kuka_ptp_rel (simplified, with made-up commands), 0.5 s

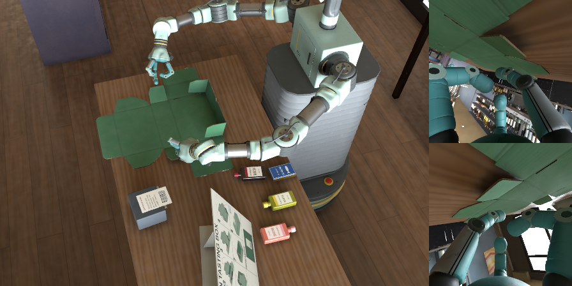R joints 76 34 -69 52 -88 73 66, 709 -189 66, 32 67 -67, -30 74 60, 9, tips 0 0 147, 16 10 108, -16 9 108. L joints 80 36 -79 51 -78 70 63, 709 206 67, 33 -67 -67, 29 74 -60, 10, tips 0 -1 147, 17 -10 108, -16 -10 108. Torso joints 247. Base. Camera 906 1322 1586, -18 -58 -80, -96 29 1

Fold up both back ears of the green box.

R: PTP_REL {A1 -1.72, A2 1.05, A3 -1.82, A4 0.93, A5 -2.72, A6 -3.16, A7 2.46}
R: GRIP(9.5)
L: PTP_REL {A1 -1.75, A2 0.95, A3 -1.67, A4 0.49, A5 -2.33, A6 -3.09, A7 1.80}
L: GRIP(10.0)
